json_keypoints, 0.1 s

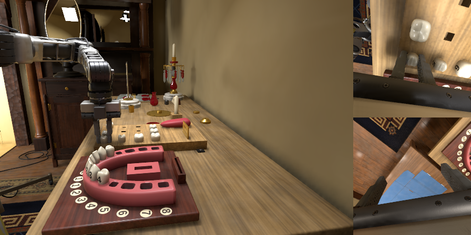R 395 -81 287, 0 0 -100, 0 100 0, 110. L 273 374 46, 0 1 -100, 79 61 0, 23. Base. Camera 779 -109 298, -44 86 -26, 89 46 1
{"right": {"points": [395.4, -81.4, 407.4, 395.4, -146.4, 287.3, 395.4, -16.4, 287.4]}, "left": {"points": [272.6, 373.6, 165.8, 289.6, 387.3, 45.9, 255.9, 361.4, 45.7]}, "base": [0.0, 0.0, 0.000]}

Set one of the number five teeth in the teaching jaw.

{"left": {"points": [272.6, 373.6, 181.8, 280.7, 380.4, 61.8, 264.8, 368.2, 61.7]}}
